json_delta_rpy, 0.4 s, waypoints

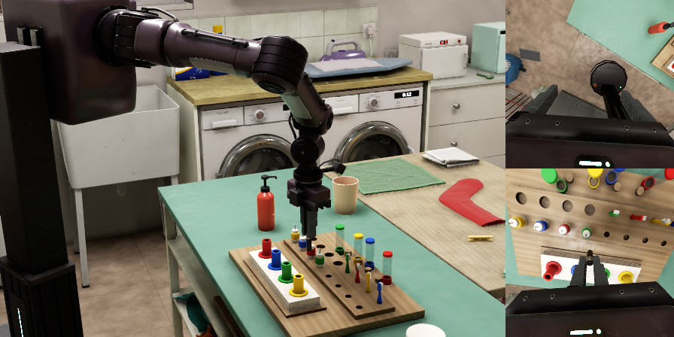R 399 -385 140, 1 0 -100, -19 -98 0, 11. L 368 298 535, 0 0 -100, 0 -100 0, 110. Base. Camera -718 -1385 809, 65 69 -32, 72 -69 -3

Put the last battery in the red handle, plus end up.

{"right": {"position": {"x": -28.1, "y": 104.4, "z": 17.4}, "rotation": {"roll": 0.1, "pitch": 0.2, "yaw": 0.0}, "grip": 0.00}, "left": {"position": {"x": 0.5, "y": 1.3, "z": -0.6}, "rotation": {"roll": -0.1, "pitch": 0.0, "yaw": 0.0}}, "base": {"forward": 0.0, "left": -0.2, "turn_left": 0.0}}
